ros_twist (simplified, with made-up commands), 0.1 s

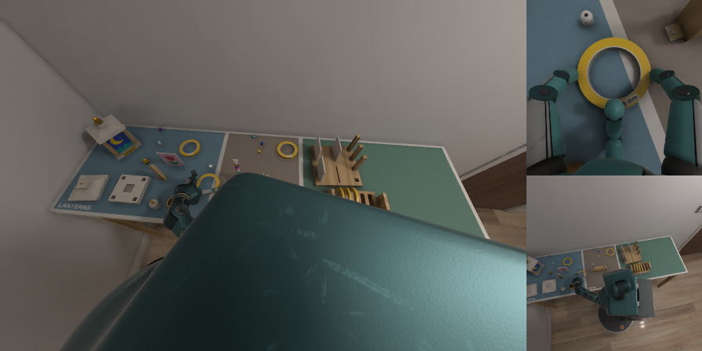R 406 -289 -3, -7 -56 -83, -81 52 -28, 86, tips 0 -66 155, 57 33 155, 18 -11 99. Base. Head -72 61. Camera 50 -62 740, 15 -46 -88, -95 -31 0

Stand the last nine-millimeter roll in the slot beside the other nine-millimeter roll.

twist: {linear: {x: 0.002, y: -0.013, z: 0.125}, angular: {x: -0.29, y: 0.00, z: -0.09}}
gripper: {position: 0.071}
thumb: {thumb_x: 0.000, thumb_y: 0.000, thumb_z: 0.000}
index: {index_x: 0.000, index_y: 0.000, index_z: 0.000}
middle: {middle_x: 0.000, middle_y: 0.000, middle_z: 0.000}
cmd_vel: {linear: {x: 0.000, y: 0.000}, angular: {z: 0.00}}
head: {pan: 0.00, tilt: 0.00}
